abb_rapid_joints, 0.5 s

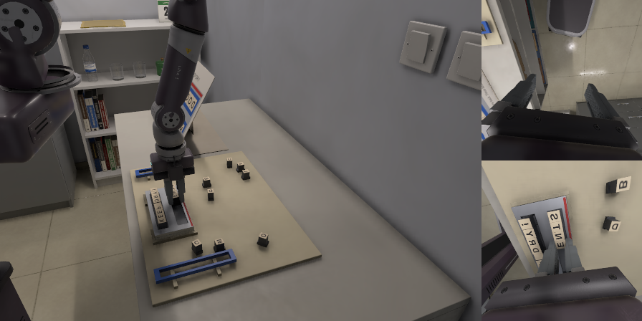R joints 72 46 46 106 1 -18 91, 125 -398 871, -1 1 -100, 27 -96 -1, 17. L joints -35 20 42 93 0 24 35, 350 -16 1031, 0 0 -100, 0 100 0, 94. Torso joints 873. Base. Camera -559 -495 1381, 86 -8 -51, -9 -100 2
T_ROB_R: MoveAbsJ [72.3,46.5,46.4,105.6,1.2,-18.0,91.0], vmax, fine, tool0;
T_ROB_R: g_MoveTo 17.1;
T_ROB_L: MoveAbsJ [-35.1,20.2,42.5,93.2,0.0,24.2,35.1], vmax, fine, tool0;
T_ROB_L: g_MoveTo 94.0;
Set_torso [873.3];
Set_base [0.0,0.0,0.0];

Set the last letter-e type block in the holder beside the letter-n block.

T_ROB_R: MoveAbsJ [72.9,45.8,46.4,106.1,-0.7,-18.0,92.2], vmax, fine, tool0;
T_ROB_R: g_MoveTo 28.1;
